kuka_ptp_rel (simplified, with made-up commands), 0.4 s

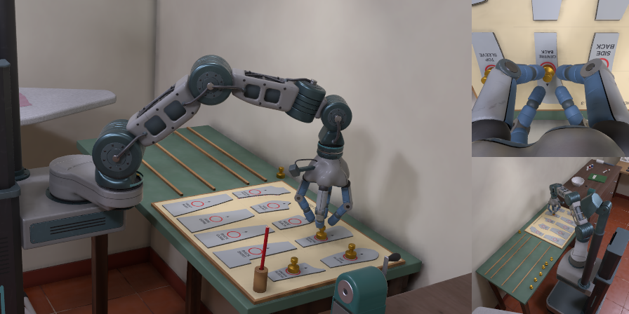R joints 74 -43 41 68 -1 71 -74, 523 -400 57, 0 0 -100, 72 70 0, 30, tips 0 -24 158, 24 0 157, 0 24 158, -24 0 158. Torso joints 501. Base. Camera -473 -1566 770, 50 79 -35, 86 -51 7

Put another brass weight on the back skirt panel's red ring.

PTP_REL {A1 5.11, A2 -11.54, A3 -12.34, A4 17.78, A5 0.18, A6 -5.45, A7 6.24}
GRIP(29.9)
